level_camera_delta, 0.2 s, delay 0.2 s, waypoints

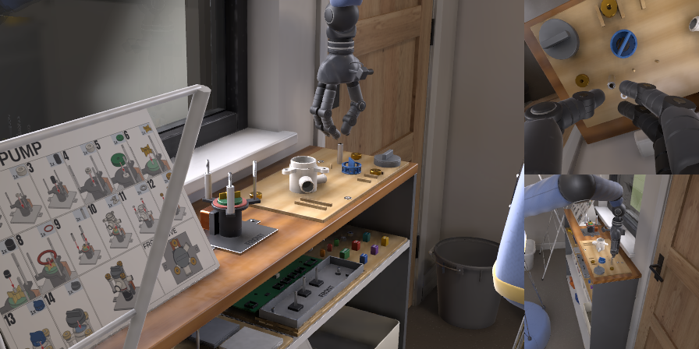R 180 473 1770, 1 100 0, -84 1 -55, 18, tips 0 -20 176, 15 19 178, -15 20 178. Camera 1427, 0 32 95, 100 0 0

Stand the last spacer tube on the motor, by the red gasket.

R501504500500500500499t500501500i500500500m500499500
